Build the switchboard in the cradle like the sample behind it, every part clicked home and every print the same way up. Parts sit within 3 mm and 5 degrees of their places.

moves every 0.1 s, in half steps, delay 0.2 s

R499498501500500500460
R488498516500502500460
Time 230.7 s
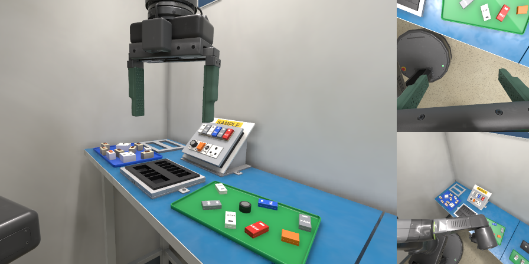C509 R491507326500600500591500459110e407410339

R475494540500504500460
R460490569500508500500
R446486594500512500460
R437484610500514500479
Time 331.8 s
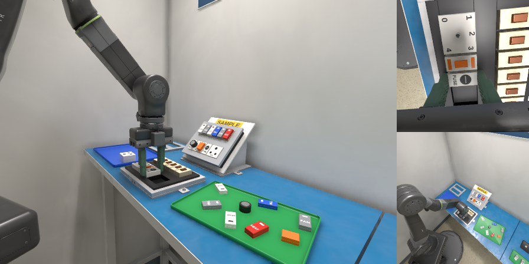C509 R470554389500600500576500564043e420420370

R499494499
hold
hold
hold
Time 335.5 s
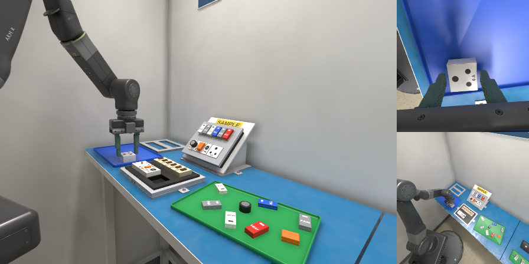C509 R438554431499600500581500559052e401422388

hold
R500498497500500500460
R500498497500500500460
R499498499501500499460
R499498499501500499460
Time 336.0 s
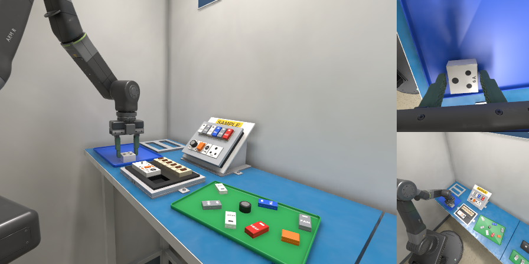C509 R438555431499600500581500559052e402422389

R499498499500500500490
R499498499500500500490
R500500500500500500490
hold
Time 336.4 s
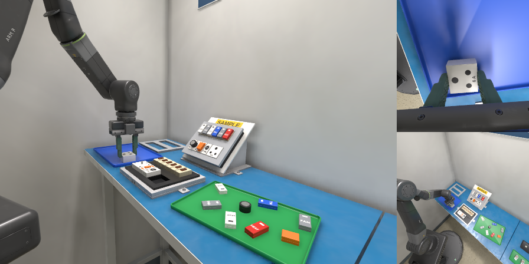C509 R438555431500600500581500559043e402422389

R500498497
hold
hold
hold
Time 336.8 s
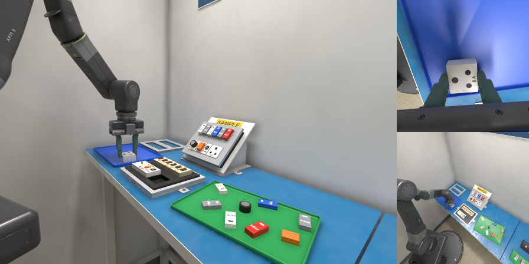C509 R438555431500600500581500559043e402422389

R499470499
R500442497500502500500
R506434487500510500500
R516444476500524500500
R528464463500550500500
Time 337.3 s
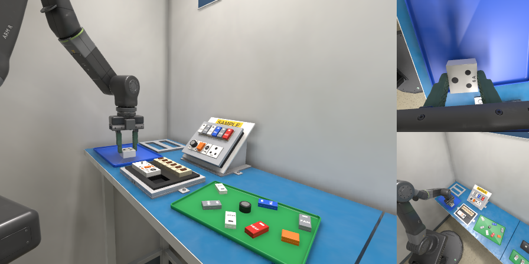C509 R438549431500600500581500559043e400419385

R534484453500576500500
R538496448499590501500
R538498448499594499500
R538498448499594499500
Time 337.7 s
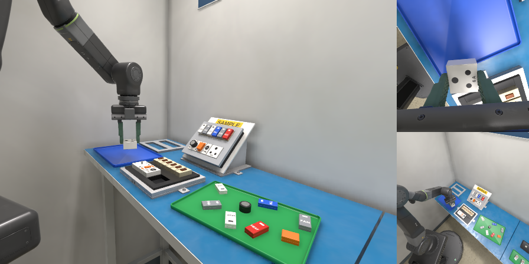C509 R443541424500600501596500526043e400416376

R538498448500596500500
R539500447500596500500
R539500447500596500500
R538498448500596500500
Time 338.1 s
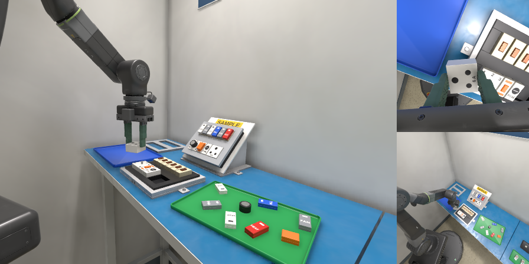C509 R452541413500600500590500457043e403415372

R538498448500596500500
R537498447499596499500
R537500447499596499500
R537500450500596500500
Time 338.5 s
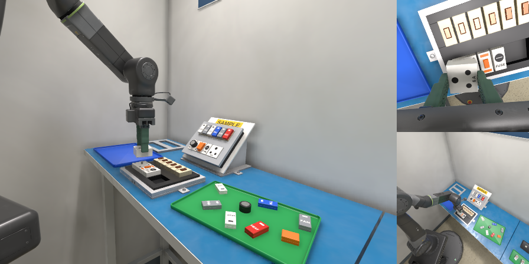C509 R460541402500600501540501408043e407414368

R537500450500596500500
R537504450500594500500
R535510451500590500500
R530518460499570499500
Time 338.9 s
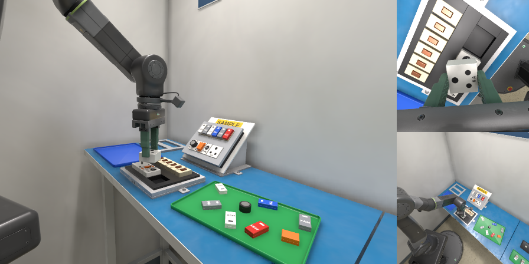C509 R469541391500600500469500405043e411415364

R521522470499546499500
R510514485500522500500
R502504494
hold
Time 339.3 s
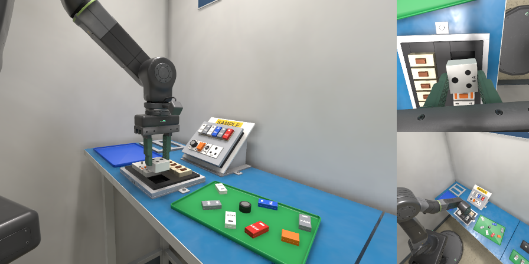C509 R476545382500600500425500433043e417417363

hold
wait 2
R496498502
hold
hold
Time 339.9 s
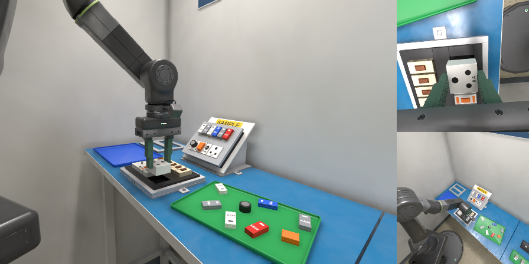C509 R476545381500600500424500435043e418417363

hold
R499512499
R499524499
R499524499
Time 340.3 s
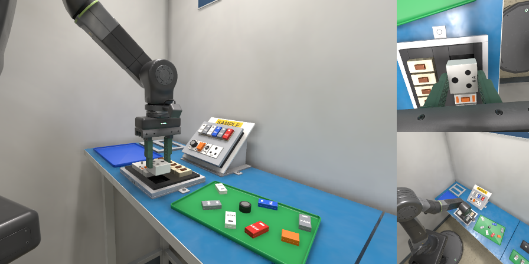C509 R476545382500600500424500435043e418417363

R497518500
R497518500
R499520499
R499524499
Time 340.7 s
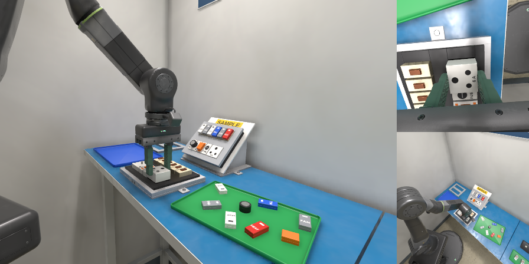C509 R476551381500600500424500435043e421419365

R497524500
R497520500
R497524500
hold
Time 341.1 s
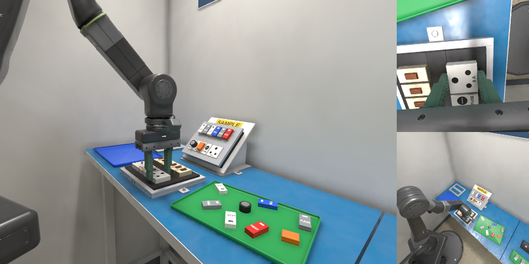C509 R476554381500600500424500435043e423420367

hold
R497514500
R497504500
R497498500
R497494500
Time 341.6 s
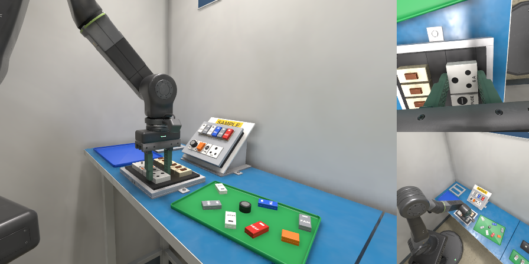C509 R476554381500600500424500435043e424420367

R497492500
R499494499
hold
hold
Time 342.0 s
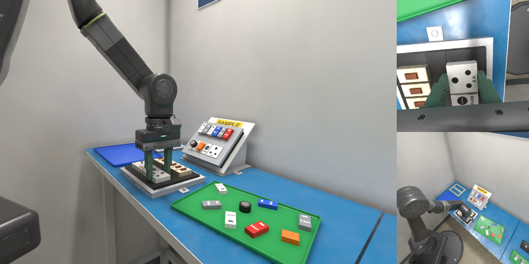C509 R476553381500600500424500435043e423420366

R497496500
hold
R497498500
R497506500
R497514500
R497506497
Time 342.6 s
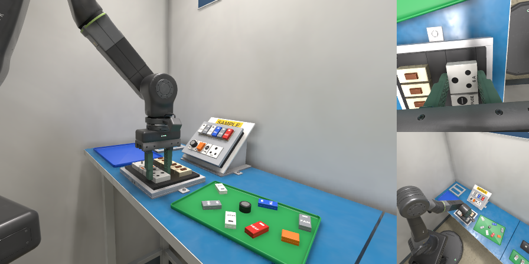C509 R476553381500600499424500435043e423420366

R499500499500500500510
R496498499500500500509
hold
hold
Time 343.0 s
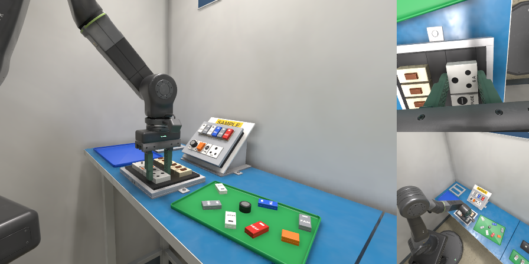C509 R476554381500600500424500435043e423420366

R499498499
hold
R500496500
R499474501
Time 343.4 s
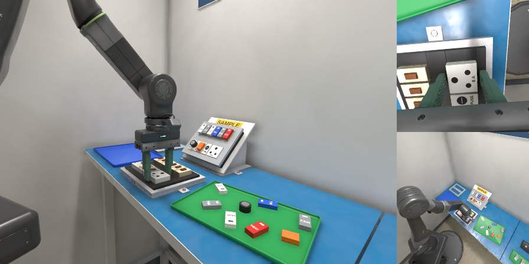C509 R476554381500600500424500435052e423420366

R496454507
R491452532
R485462562
R481478593500502500500
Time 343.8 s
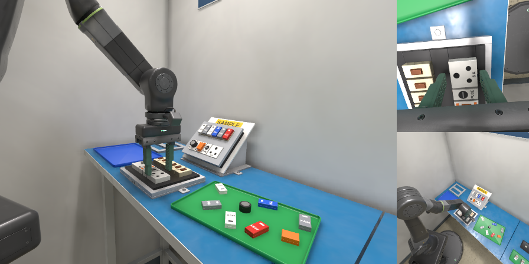C509 R476549382500600500424500435052e420418364

R478492615500502500490
R476500623
R476500623
R475498622
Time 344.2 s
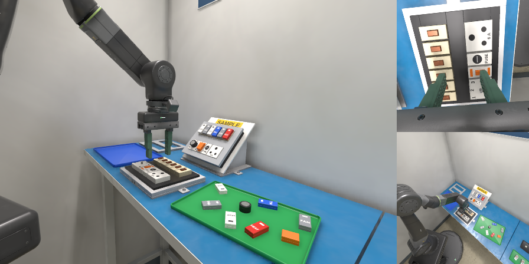C509 R472543400500600500423500436052e415418371

R476500623
R476500623
R475500622
R475498622
